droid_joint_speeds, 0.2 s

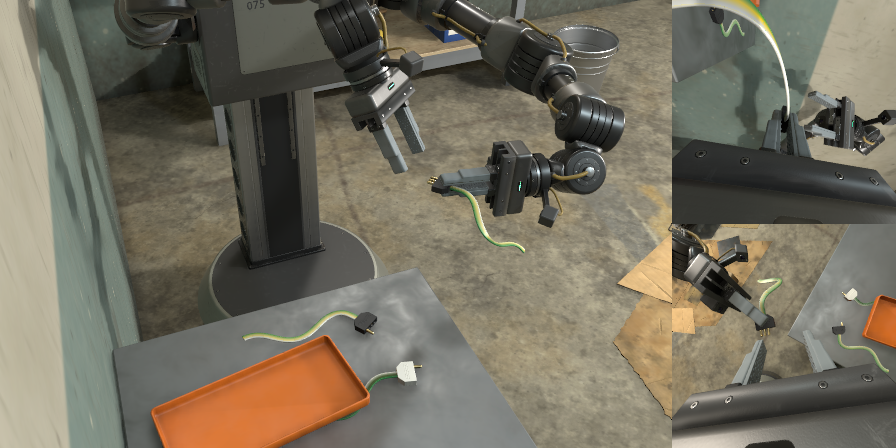R joints 120 4 -99 77 -65 13 -52, 631 32 215, 39 30 -87, 65 -76 3, 52. L joints 79 24 -68 47 -60 69 -58, 649 96 155, -17 -98 2, -2 3 100, 9. Torso joints 588. Camera 1428 -352 809, -73 25 -64, 34 94 -2

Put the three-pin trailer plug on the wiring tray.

[-0.05, -0.20, 0.03, -0.01, 0.04, -0.11, 0.10, 0.53, 0.00, 0.00, 0.00, -0.01, 0.00, 0.00, 0.00, 1.00, 0.000]
